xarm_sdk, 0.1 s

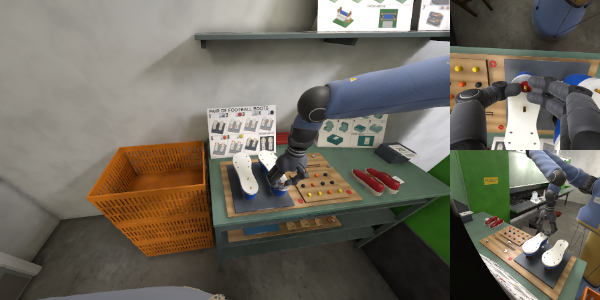R 588 -52 127, 0 0 -100, -47 88 0, 10, tips 0 -18 159, 15 14 160, -15 14 160. Base. Camera 136 27 638, 72 29 -64, 37 -93 0
arm.set_servo_cartesian([588.0, -52.5, 126.6, -179.9, -0.2, -151.8])
arm.set_gripper_position(53)
arm.move_thumb(0.0, -17.9, 158.9)
arm.move_index(15.2, 14.2, 160.4)
arm.move_middle(-15.2, 14.1, 160.3)
base.move(0.0, 0.0, 0.0)

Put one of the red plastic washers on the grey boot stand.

arm.set_servo_cartesian([588.8, -52.6, 130.4, -179.9, -0.2, -151.8])
arm.set_gripper_position(89)
arm.move_thumb(0.0, -21.9, 158.9)
arm.move_index(15.2, 18.2, 160.4)
arm.move_middle(-15.2, 18.1, 160.3)
